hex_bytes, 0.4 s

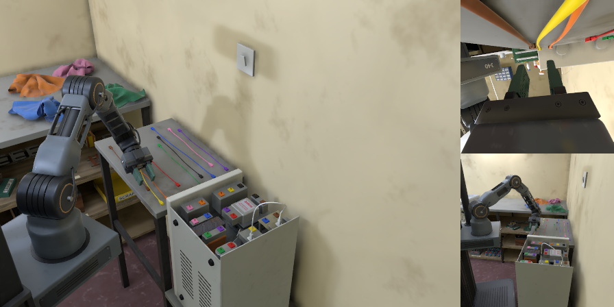R -282 920 1243, 49 48 -73, 82 1 57, 34. Camera 968, 0 55 84, 100 -1 0

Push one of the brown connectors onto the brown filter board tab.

89B80A83F7E87FC7EAD92
